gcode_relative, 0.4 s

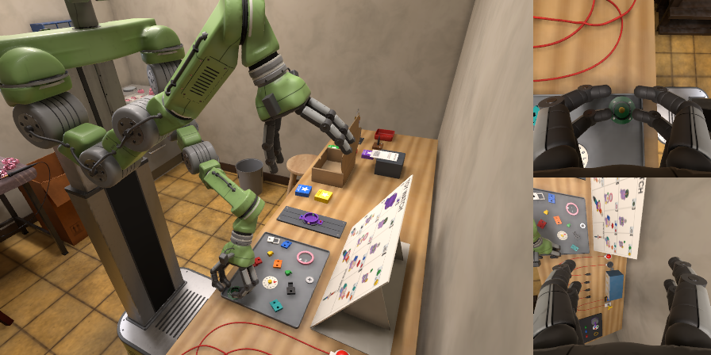R 694 -95 486, 41 11 -90, 90 8 42, 126, tips 18 -74 147, 18 74 147, -18 74 147, -18 -74 147. L 491 -145 28, -2 -50 -87, -100 2 1, 28, tips 18 22 130, 18 -22 131, -18 -22 131, -18 22 131. Base. Camera 866 -565 748, -41 74 -53, 89 46 -5

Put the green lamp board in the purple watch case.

T2 G91 G1 X-0.1 Y-0.3 Z-7.4 A0.0 B0.0 C0.0 S27.8
